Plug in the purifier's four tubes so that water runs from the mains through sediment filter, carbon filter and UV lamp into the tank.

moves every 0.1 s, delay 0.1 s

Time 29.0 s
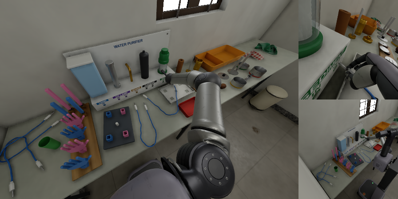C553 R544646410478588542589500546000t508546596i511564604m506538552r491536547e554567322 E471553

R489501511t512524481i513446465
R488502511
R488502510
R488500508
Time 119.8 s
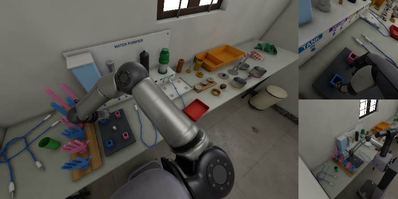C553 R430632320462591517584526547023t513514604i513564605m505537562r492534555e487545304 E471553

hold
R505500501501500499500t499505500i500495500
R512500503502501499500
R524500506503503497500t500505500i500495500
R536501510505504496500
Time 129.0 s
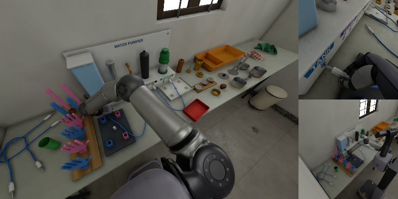C553 R427644337460588526587528540003t513528604i513551605m506538553r491536547e484557306 E471553

hold
hold
R498499502t502508498i501491497
R497499504i501492497
R496502505501499500500t503507499i501493498
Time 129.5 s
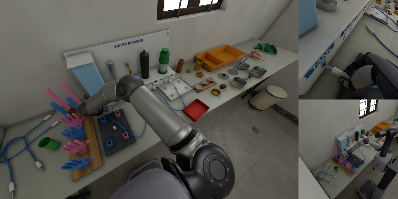C553 R427644337460588526587528540004t513528604i513551605m506538553r491536547e484557306 E471553

R496505503502498501500r500500501
R495507503504497501500t503507498m500500501
R495509503504497502500t503508497i501492497
R494510504504497502500t503509497i501490497
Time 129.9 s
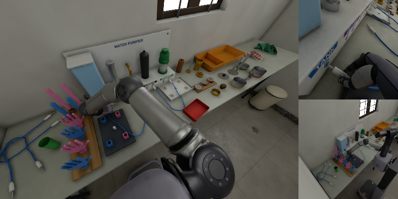C553 R425645338459587527586528542004t513528605i513551605m506538553r491536547e483559306 E471553

R494510503504498502500t502510497i501489496r500500499
Rt498503499i500498499m500500499
Rt498500500m499500500r501500500
R501498499t499502500i500499500
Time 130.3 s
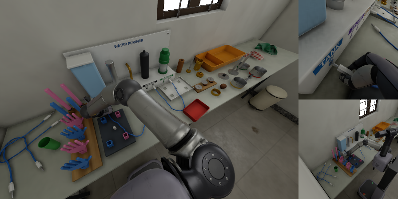C554 R424648339456585529585528545000t515534603i514544603m506538553r491536547e482561305 E471553

R502496498t499500500i500499500
Rm500500501
Rt499501500r500499501
Rt500501500
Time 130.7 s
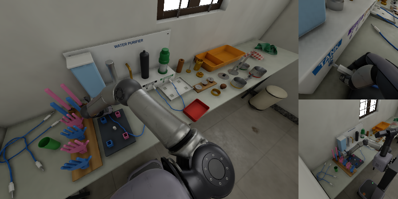C554 R424648339456585530585528546000t513533603i514545604m505538553r492536547e482561305 E471553

hold
Ri500498500
hold
Rt501507497i502492497m500499501r500500501
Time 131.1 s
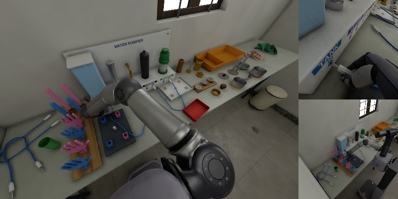C553 R424647339456585530585528546000t513534603i514546604m505538554r492535548e482560305 E471553

R499499499t502516493i503483492
R498499500t503520490i504480489m501500500r500501500
R497498503t503524487i504476486m500501499r500501499
R496498506t504527484i505473482
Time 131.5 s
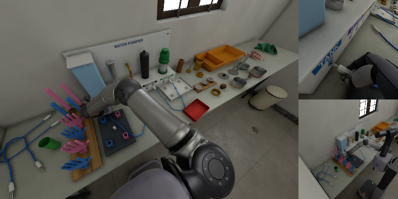C553 R424648339456585530585528546000t513536602i515544603m505537554r492535549e482561305 E471553

R495498508t506531479i507470478
R494498510t507534475i508467473r500500499
R494498511t509537471i509465469
R494498510t510538468i510464466m500499500
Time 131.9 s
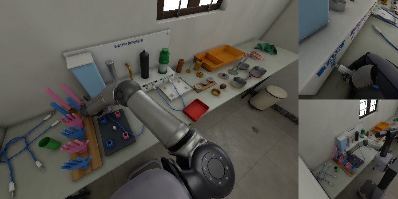C553 R422647341456585529585528545000t511537601i514542603m505538553r492536548e481562305 E471553

R495497509501499500500t511537469
R494497510i510464467
R494497511t512536470
R493497513
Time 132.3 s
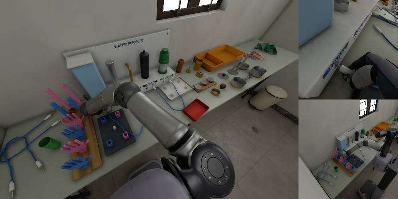C553 R421648343457585529585528546000t508539600i515542602m505539551r492536547e480564305 E471553

R494497512
R494497511
R495497510
R495497511
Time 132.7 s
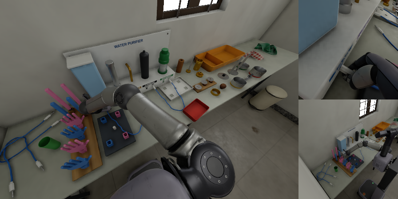C553 R420648345457585529585527546000t508539600i515542602m505539551r492536547e480566305 E471553

R494497512
hold
hold
R495497510
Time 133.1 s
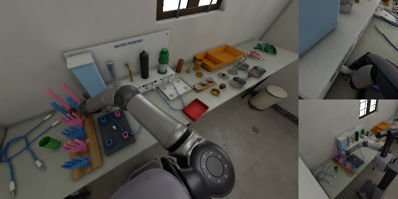C553 R419648346457585529585527546000t508539600i515542602m505539551r492536547e479567306 E471553

R497497506502500501500
R500497502503500501500
R503497498
R504498496503500501500e501487498
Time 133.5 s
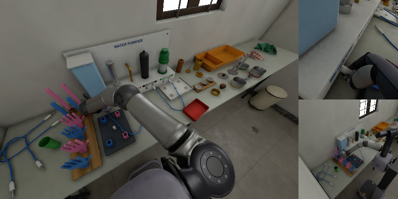C553 R420648345456585530585528546000t508539600i515542602m505539551r492536547e480566305 E471553

hold
R503497496
hold
hold
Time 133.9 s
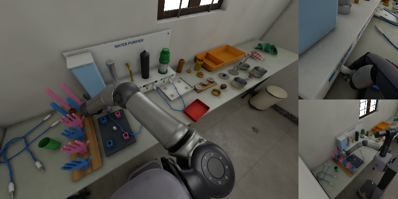C554 R421648344456584531584527546000t508539600i515542602m505539551r492536547e481564303 E471553

R502498497t512536472i509465469m500500502
R501498498t509526483i506473481r500499502
R501499499t506503498i501495497m500499505r500499504
R501498499t504484504i498514503m500498508r500498508
R503494497t504482504i498517503m500498508
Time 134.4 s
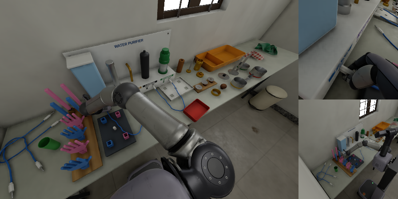C554 R421648344456584531584527546000t509538601i514543603m505539551r492535548e481564303 E471553

R506488495t504481503i498517502m500499507r500499507
R512480493500501500500t501491501i499509501m500500504r500500505
R520473491500503499500t500498500i500501500r500500502
R532473493500508497500m500500502r500500499
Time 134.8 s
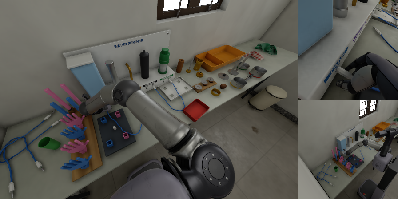C553 R423644343456584532584527546017t513519605i512560605m505537560r492534556e482560304 E471553

R544478498500513495500
R554485505499519493500
R561490510499523491500i500499500
R565493512499526490500
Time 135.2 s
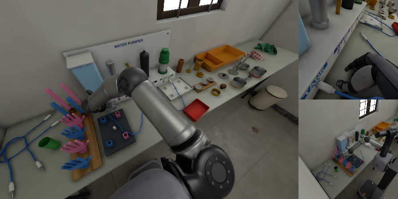C553 R436637343464586537591523535015t513520604i513559605m505536562r492534555e488550307 E471553

R566495513499527490500
R566495513499527490500
R566495513499526490500
R565497514499526489500
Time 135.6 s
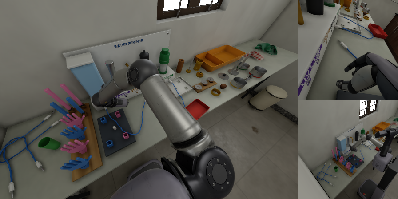C553 R458635347485589543599513506014t513520604i513558605m505537562r492534555e495547311 E471553

R563499515499524490500
R556507517500519492500e517506511
R548515518500514494500
R534518516
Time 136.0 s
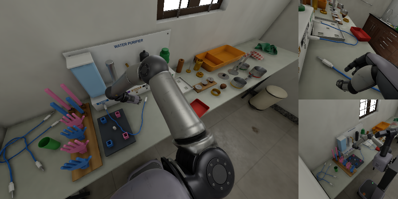C553 R480635353507590543598502479014t513520604i513558605m505537562r492534555e503547315 E471553

R522516512
R511510507
hold
hold
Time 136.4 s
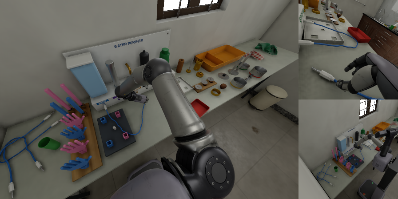C554 R489641357513590542596499472014t513520604i513558605m505537562r492534555e505551318 E471553

hold
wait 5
R500502501500499500500
R501506504500497500500
R503512509500494500500
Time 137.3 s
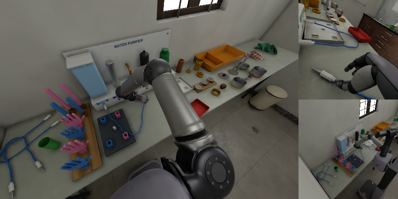C553 R490641358513590543596500473014t513520604i513558605m505537562r492534555e505551318 E471553

R504517512500493501500
R504519512500494501500
R503518510
R502516508
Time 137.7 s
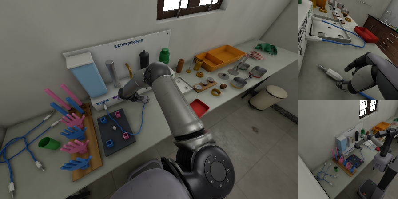C554 R491647362509590543598500479014t513520604i513558605m505537562r492534555e505555319 E471553

R501513506
hold
R500503501
R500501500
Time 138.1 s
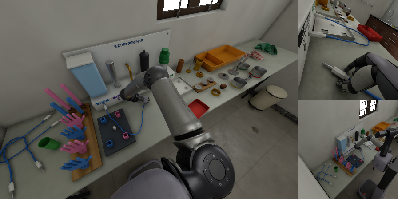C553 R491651364509590543598500480014t513520604i513558605m505537562r492534555e505559320 E471553

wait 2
Rt500504500i500495500
hold
Rt500505500i500494500
Rt500504500i501493500
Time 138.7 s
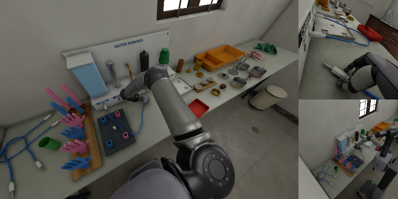C553 R491651365509590543598500480012t513523604i513557606m505537562r492534555e505559320 E471553

Rt500504500i501493499
Rt500504500i501492499
Rt499504500i500492499
Rt500503499i500495499
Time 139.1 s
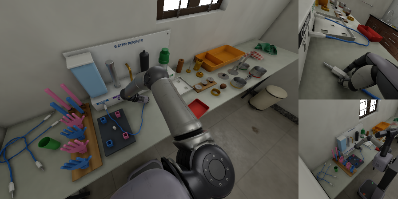C553 R491651365509590543598500480005t513527604i513552606m505537562r492534555e505559320 E471553

Rt501511496i502487495m500500498r500500498
Rt502519492i504481491m500500497
R499498499t502521492i504480491r500500497
R499492498i501480491m500500497
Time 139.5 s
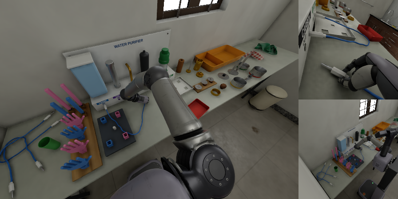C553 R491651365508590543598500480002t513528604i519549605m505537560r492534554e505559320 E471553

R499483495m500500497r500500498
R498472493501499500500t504514495i501486495r500500498
R495469490500495500500t504509497i500491497m500500497r500500498
R489471487499489499500i499491497r500500498
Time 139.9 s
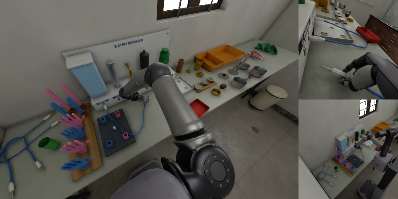C554 R491646363508590544598500481003t512528604i515550606m505537557r492534551e506555319 E471553

R483479484498484499500m500500498r500500498
R479487483498480499500m500500498r500500498
R478492483498478500500
R478495484498478500500
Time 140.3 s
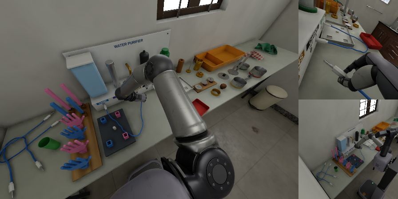C553 R485639359501590543600500499003t514528604i513550606m506537554r492534549e506547317 E471553

R478495484498477500500t500509498m500501499r500501499
R478496484498478499500
R477497485498477499500
R475500486498478500500r499501499
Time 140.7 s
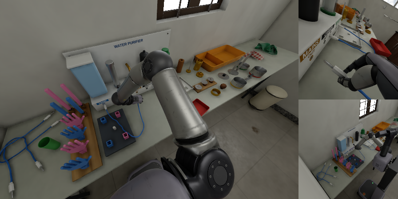C553 R478638353490591539597499525004t514527604i513550606m506538553r492535548e505543314 E471553

R473504490498480500500
R472510496498485500500
R475513502499490500500r500501500
R480514505
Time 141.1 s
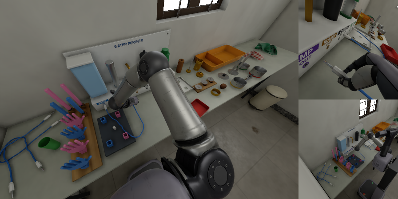C553 R468640351483592534589500545004t514527604i513550606m506538553r491535547e502543313 E471553

R487510504
R493506502
hold
hold
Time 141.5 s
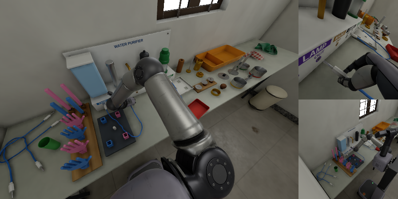C554 R464643352482592534588500548004t514527604i513550606m506538553r491536547e498547313 E471553

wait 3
R500499502498499499500
R499499505497499498500
R498500506
R497500505
